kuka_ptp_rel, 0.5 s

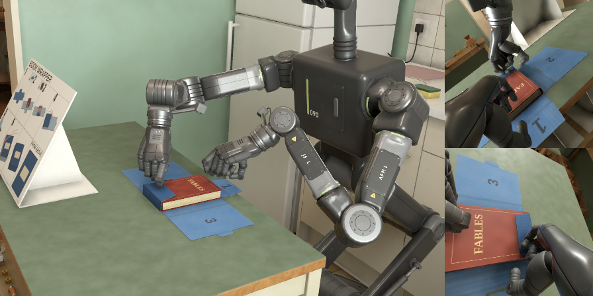R joints 84 25 -65 82 73 -80 -1, 581 -70 30, -12 -16 -98, 60 78 -20, 23, tips 17 20 106, 17 74 107, 6 43 74, -10 40 66, -22 39 60. L joints 47 17 -47 130 18 -95 48, 447 -3 34, 15 -22 -96, -93 29 -22, 24, tips 16 -19 107, 17 -73 108, 6 -44 74, -10 -40 66, -22 -39 60. Torso joints 176. Base. Camera 1144 1033 589, -52 -78 -35, -84 54 5

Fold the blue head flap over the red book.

R: PTP_REL {A1 -0.09, A2 -0.02, A3 -0.03, A4 -0.07, A5 -0.03, A6 0.07, A7 -0.05}
R: GRIP(23.5)
L: PTP_REL {A1 1.48, A2 -1.80, A3 -7.05, A4 -0.43, A5 -0.80, A6 -7.28, A7 -0.96}
L: GRIP(23.3)
